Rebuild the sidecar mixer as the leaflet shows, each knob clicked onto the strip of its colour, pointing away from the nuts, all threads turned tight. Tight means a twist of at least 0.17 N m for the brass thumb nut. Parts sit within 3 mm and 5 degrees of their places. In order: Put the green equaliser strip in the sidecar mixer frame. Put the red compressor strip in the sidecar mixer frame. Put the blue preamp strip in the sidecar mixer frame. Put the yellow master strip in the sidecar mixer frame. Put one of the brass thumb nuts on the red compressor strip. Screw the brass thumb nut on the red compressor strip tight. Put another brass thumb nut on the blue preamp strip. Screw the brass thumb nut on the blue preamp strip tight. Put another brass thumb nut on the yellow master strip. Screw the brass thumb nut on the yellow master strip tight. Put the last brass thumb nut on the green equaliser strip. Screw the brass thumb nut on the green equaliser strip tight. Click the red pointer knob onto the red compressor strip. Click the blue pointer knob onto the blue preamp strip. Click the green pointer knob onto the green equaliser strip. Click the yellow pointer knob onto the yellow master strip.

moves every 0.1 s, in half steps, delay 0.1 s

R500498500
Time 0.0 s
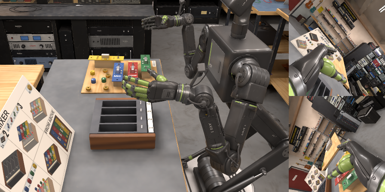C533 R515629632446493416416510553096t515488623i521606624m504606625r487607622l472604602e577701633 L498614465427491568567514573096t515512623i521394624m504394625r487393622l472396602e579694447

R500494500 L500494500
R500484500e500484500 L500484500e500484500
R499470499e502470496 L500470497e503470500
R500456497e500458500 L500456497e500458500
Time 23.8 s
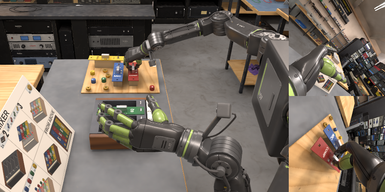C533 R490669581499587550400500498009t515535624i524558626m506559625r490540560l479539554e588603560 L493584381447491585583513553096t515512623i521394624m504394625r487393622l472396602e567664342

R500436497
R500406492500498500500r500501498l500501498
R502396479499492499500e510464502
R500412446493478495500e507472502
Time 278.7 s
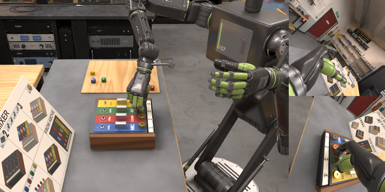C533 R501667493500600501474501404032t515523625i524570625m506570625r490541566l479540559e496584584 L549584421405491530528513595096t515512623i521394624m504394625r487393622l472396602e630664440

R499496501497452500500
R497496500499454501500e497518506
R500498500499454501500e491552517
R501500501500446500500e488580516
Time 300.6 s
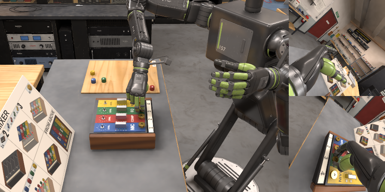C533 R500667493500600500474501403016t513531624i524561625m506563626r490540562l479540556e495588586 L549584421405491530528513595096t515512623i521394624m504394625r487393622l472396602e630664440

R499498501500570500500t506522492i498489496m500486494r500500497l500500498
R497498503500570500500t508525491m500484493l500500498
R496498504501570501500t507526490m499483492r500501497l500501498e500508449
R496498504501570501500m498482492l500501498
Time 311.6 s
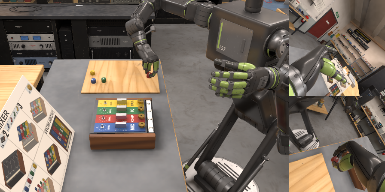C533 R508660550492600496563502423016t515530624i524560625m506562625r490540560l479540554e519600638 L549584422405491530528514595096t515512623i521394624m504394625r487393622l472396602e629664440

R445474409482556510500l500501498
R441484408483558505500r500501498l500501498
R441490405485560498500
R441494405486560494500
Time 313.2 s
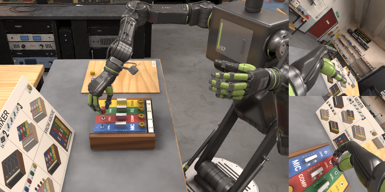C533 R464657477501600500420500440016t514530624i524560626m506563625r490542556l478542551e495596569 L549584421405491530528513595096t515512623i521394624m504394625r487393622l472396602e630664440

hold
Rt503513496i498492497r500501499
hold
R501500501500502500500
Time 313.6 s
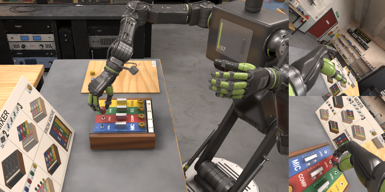C533 R464657477500600500420500440016t515530624i524560625m506562625r490542556l478542551e495596569 L549584421405491530528513595096t515512623i521394624m504394625r487393622l472396602e630664440

R501514507500506500500
R501528510500510500500e500510494
R500530508e500508492
R503520503
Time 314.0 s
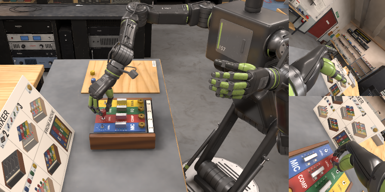C533 R464662478500600500417500444016t515530624i524560625m506562625r490543556l478542551e495598568 L549584421405491530528513595096t515512623i521394624m504394625r487393622l472396602e630664440

hold
R501500501
hold
hold
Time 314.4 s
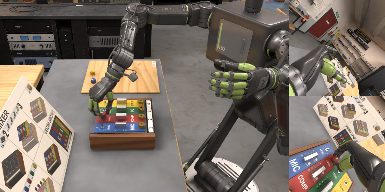C533 R464664478500600500417500444016t515530624i524560625m506562625r490543556l478542551e495598568 L549584421405491530528513595096t515512623i521394624m504394625r487393622l472396602e629664440

R501504501500496500500t502516495i498491497m500493497
R501512501500494500500t502520494i498489496m500492497
R500516503500496500500t502520493
R500514503500498500500
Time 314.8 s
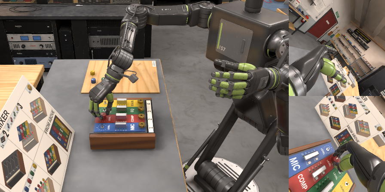C533 R464665478500600500419500441015t515530624i524560625m507562625r490543556l478542551e495599568 L549584421405491530528513595096t515512623i521394624m504394625r487393622l472396602e630664440

R501520504
R500524503
R500524503
R501522504
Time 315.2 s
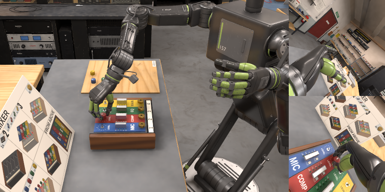C533 R464666478500600499419500441015t515530624i523558625m507562624r490543556l478542551e495600568 L550584421405491530528513595096t515512623i521394624m504394625r487393622l472396602e629664440

hold
R501512507
R501502507
R501490507
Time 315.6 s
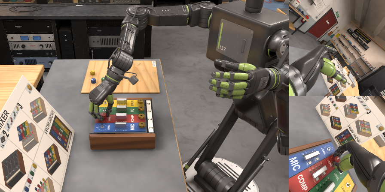C533 R464667478500600500419500441014t516530624i523557624m507562624r490543556l478542551e495601567 L549584421405491530528513595096t515512623i521394624m504394625r487393622l472396602e629664440

R501486504
R501484504t501517495i499494498m499493497
R501488504t500514496i499495498m499494497
hold
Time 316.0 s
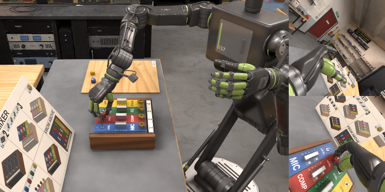C533 R464665478500600500419500441015t516531624i524558625m506562625r490543556l478542551e495600568 L549584421405491530528513595096t515512623i521394624m504394625r487393622l472396602e629664440

hold
hold
hold
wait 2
R501498504
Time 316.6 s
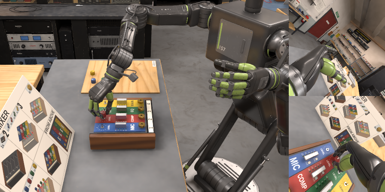C533 R464664478500600500419500441015t515531624i524559625m506563625r490543556l478542551e495599568 L549584421405491530528513595096t515512623i521394624m504394625r487393622l472396602e630664440

hold
hold
R503486503500506503500t500513497
R506476500500510506500t499511497i499495499m500494498
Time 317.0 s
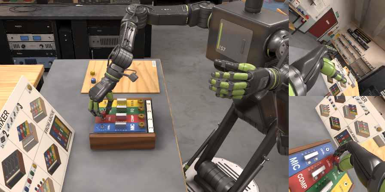C533 R464664478500600500419500441015t515531624i524559625m506563625r490543556l478542551e495599568 L549584421405491530528513595096t515512623i521394624m504394625r487393622l472396602e630664440

R507480499500508506500i499496499
Rt500510497m501495498
hold
hold
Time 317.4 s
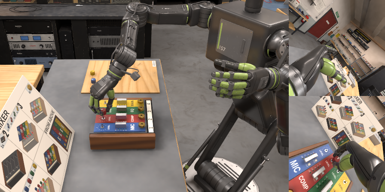C533 R464661478497600500416498445015t514530624i523559625m506563625r490543556l478542551e495598568 L549584421405491530528513595096t515512623i521394624m504394625r487393622l472396602e629664440

hold
R501504501500506500500
R501512501500512500500
R501516501
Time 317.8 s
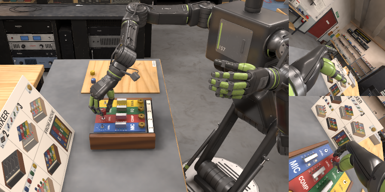C533 R464662478497600500415498448016t514530624i523559625m507563625r490543556l478542551e495598566 L549584421405491530528513595096t515512623i521394624m504394625r487393622l472396602e629664440

R501514501
hold
hold
R503498503
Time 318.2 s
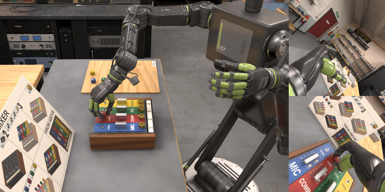C533 R464665478497600501413498450016t514530624i523559625m507563625r490543556l478542551e495600566 L549584421405491530528513595096t515512623i521394624m504394625r487393622l472396602e630664440

hold
R503500503t502509498i499497499
R501504504500502500500
R501508504m499494498
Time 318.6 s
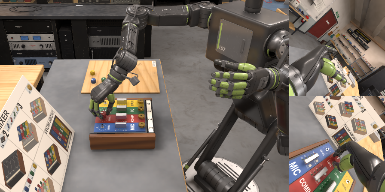C533 R464665478497600500414498450016t514531624i523559625m507564625r490543556l478542551e495600566 L549584421405491530528513595096t515512623i521394624m504394625r487393622l472396602e630664440

R500506503500502500500t501510497i499495499e502498496
Rt500511497m499493498
Ri499494498
hold
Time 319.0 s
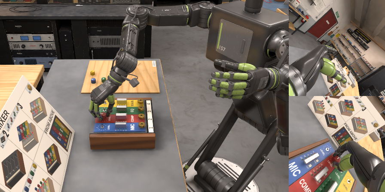C533 R464666478497600500413498451015t515531624i523559625m506563625r490543556l478542551e495600565 L549584421405491530528513595096t515512623i521394624m504394625r487393622l472396602e630664440

Rt500509498i499496499m500495498
R500498506500500497500t500503499i500499500m500498499
R498498507499500493500t500499500i500502500m500501500
R497498506t500497500i500503500m500503500
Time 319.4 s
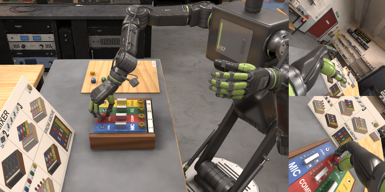C533 R464666478498600501413498451016t515530624i523560626m506564625r490543556l478542551e495600566 L549584421405491530528513595096t515512623i521394624m504394625r487393622l472396602e630664440

R497496506t500495500i500505500m500505500
R500486506t500494500i500510500m500506500r500498504l501498503
R500474503m500503500r500499504l500499502
R503468500t500499500i500504500r500498507l500498505
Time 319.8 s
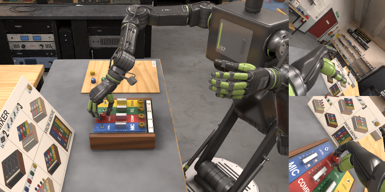C533 R464665479500600500413500451027t515525624i524566626m506569625r490542557l478541552e495599566 L549584421405491530528513595096t515512623i521394624m504394625r487393622l472396602e630664440

R503470500
R501482501r500500504
Rr500500502l501500502
Rr500500502
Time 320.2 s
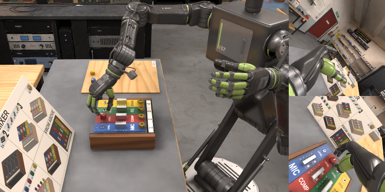C533 R464660479500600500413500451030t515524624i524570626m506570625r490540563l478539557e495597567 L549584421405491530528513595096t515512623i521394624m504394625r487393622l472396602e629664440

Rt500505500i500495500m500495500r500500502l501500503
hold
Ri500494500m500495500r500500501
Rt500504500i500494500m500495500
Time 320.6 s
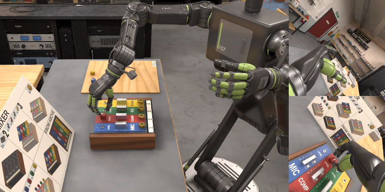C533 R464660479500600500413500451022t515528624i524565626m506565625r490541566l479539560e495597567 L549584421405491530528513595096t515512623i521394624m504394625r487393622l472396602e629664440

Rt500504500i500494500m500495500
Ri500494500m500495500
Rt500504500i500494500m500495500
Rt500504500i500494500m500495500
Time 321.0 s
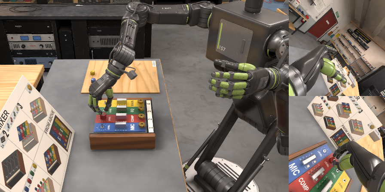C533 R464660479500600500413500451011t515532624i524558626m506559625r490540566l479539560e495597567 L549584421405491530528513595096t515512623i521394624m504394625r487393622l472396602e629664440

Rt500504500i500494500m500495500
Rt500504500i500495499m500495500
Rt500504500m500495500
Rt500504500
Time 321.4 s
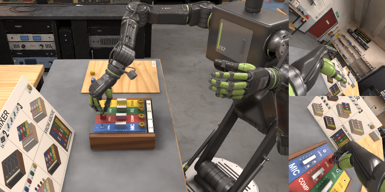C533 R464660479500600500413500451000t516537624i524551625m506553625r490540566l479539560e495597567 L549584421405491530528513595096t515512623i521394624m504394625r487393622l472396602e629664440

R503500503t499505500
R503506503t500502500
R500514503t500505498i499497499m500497498r500500499l500500499
R500518503t501510496i498495498m500495497r500500497l500500497
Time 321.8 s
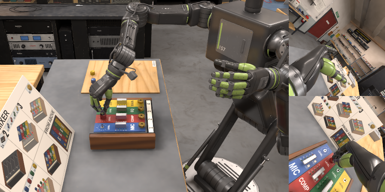C533 R464661479500600500413500451000t515540625i524551625m506551626r490540566l479539560e495597567 L549584421405491530528513595096t515512623i521394624m504394625r487393622l472396602e630664440

R501516501t501514495i498493498m499493497l501500497
R501502504m499494497r500500497
R498488504m499495498l501500498
R500486503t501505497i500500499m500502499l500500499
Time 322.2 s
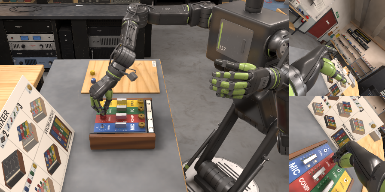C533 R464662479500600500413500451000t515542624i523550625m506549624r490540563l479539557e495598567 L550584421405491530528513595096t515512623i521394624m504394625r487393622l472396602e630664440

Rt500491500i502511501m501513501r500500502l500500502
Rt500482501i501517501m501520501l500500502
Rt500482501
Ri499512499m500510500r500500502l500500502
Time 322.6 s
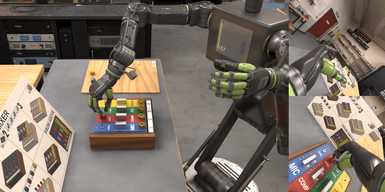C533 R464660479500600500413500451017t515531624i525562626m507564625r490540564l479539558e495598567 L549584421405491530528513595096t515512623i521394624m504394625r487393622l472396602e629664440

Ri499506499
Rt500498500
hold
hold
R501500501
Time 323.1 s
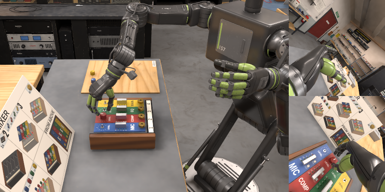C533 R464660479500600500413500451032t515523624i524570625m506570625r490540566l479539560e495598567 L549584421405491530528513595096t515512623i521394624m504394625r487393622l472396602e629664440

R500516503e500504492
R499530501
R499522501
R501506501
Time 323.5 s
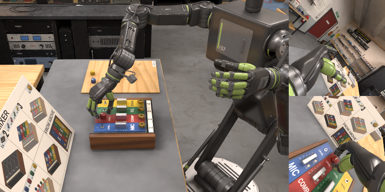C533 R463665479500600500413501451032t515523624i524570625m506570625r490540566l479539560e495599566 L549584421405491530528513595096t515512623i521394624m504394625r487393622l472396602e630664440

hold
Rt500505500i500496500m500495500
hold
Rt500505500i500496500m500495500
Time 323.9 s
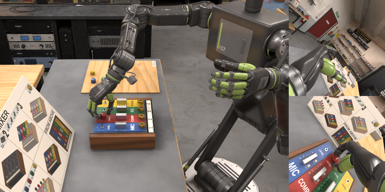C533 R464665479500600500413500451028t515525624i524568625m506568625r490540566l479539560e495599566 L549584421405491530528513595096t515512623i521394624m504394625r487393622l472396602e630664440

Rt500504500i500496500m500495500
Rt500504500i500496500m500495500
Rt500499500i500496500m500495500
Ri500495500m500501500
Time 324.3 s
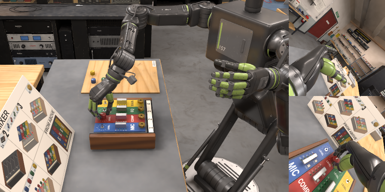C533 R464665479500600500413500451019t515529625i524563625m507563626r490540566l479539560e495599566 L549584421405491530528513595096t515512623i521394624m504394625r487393622l472396602e630664440

Ri500495500m500501500
Rt500502500i500499500m500499500
Rt500507499i499499499m500495499r500500499l500500499
Rt501510498i499498499m500494498r500500497l500500497
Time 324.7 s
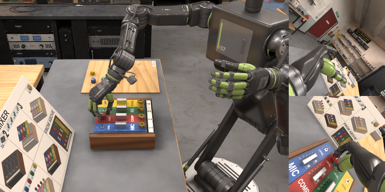C533 R463665478500600500413500451019t515528625i524561625m507562626r490540566l479539559e495599566 L549584421405491530528513595096t515512623i521394624m504394625r487393622l472396602e630664440

Rt501508498l501500497
Rt501509498i499496499r500500497
Rt500510498m499495498r500500497l501501498
R501494501l501500498
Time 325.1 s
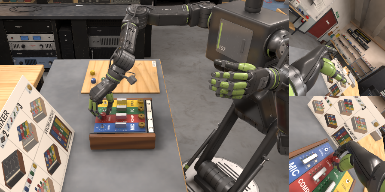C533 R464665479500600500413500451017t515529624i523561625m507561626r490540563l479539557e495599566 L549584421405491530528513595096t515512623i521394624m504394625r487393622l472396602e630664440

R500492503i500495498r500500497l500500498
Rt501510497r500500497l500500498
R501496501
R501496501t501511497m500494498r500501497l500501498
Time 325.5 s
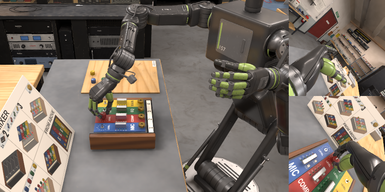C533 R463664479500600500413500451017t515529624i524561625m506561626r490540559l479540554e495599566 L549584421405491530528513595096t515512623i521394624m504394625r487393622l472396602e630664440

Rl500501498
hold
R501496501500498500500t501511497m500494497r500501499l500501499
R500490503500488500500t501512497i498495499
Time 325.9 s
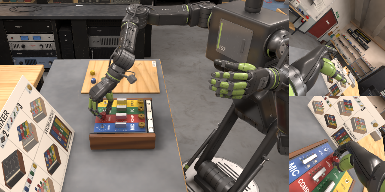C533 R463664478500600500413500451017t515529624i524561625m506561626r490541557l478541552e495599566 L549584421405491530528513595096t515512623i521394624m504394625r487393622l472396602e630664440

R501484504500478500500r499502499
R501482504500476500500i499494498
R501482504500478500500
R501488501499486499500t501513496m500493497
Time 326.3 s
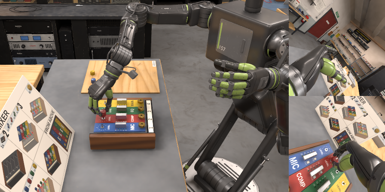C533 R463661479500600501421501438016t515529624i524561625m506561625r490543556l478542551e495598569 L549584421405491530528513595096t515512623i521394624m504394625r487393622l472396602e630664440

hold
hold
R503506503499502501500t502514496
R504512502
